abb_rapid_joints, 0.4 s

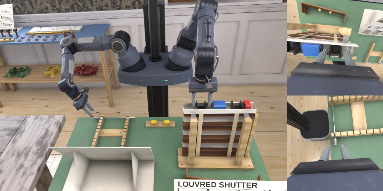R joints 97 76 72 103 109 -69 -91, 314 -385 64, 0 47 -88, 100 0 0, 34. L joints -8 43 -8 64 -15 75 7, 589 219 336, 0 0 -100, 0 -100 0, 54. Torso joints 585. Base. Camera 1456 75 1019, -80 -9 -59, -7 100 -7
T_ROB_R: MoveAbsJ [96.9,75.5,71.5,103.2,109.1,-69.0,-91.3], vmax, fine, tool0;
T_ROB_R: g_MoveTo 34.1;
T_ROB_L: MoveAbsJ [-8.5,42.6,-7.9,64.0,-15.2,74.7,6.6], vmax, fine, tool0;
T_ROB_L: g_MoveTo 54.3;
Set_torso [584.5];
Set_base [0.0,0.0,0.0];

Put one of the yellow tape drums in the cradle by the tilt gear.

T_ROB_L: MoveAbsJ [-14.6,34.0,-11.1,77.9,-14.8,70.8,23.7], vmax, fine, tool0;
T_ROB_L: g_MoveTo 46.4;
Set_base [0.0,-0.2,0.0];
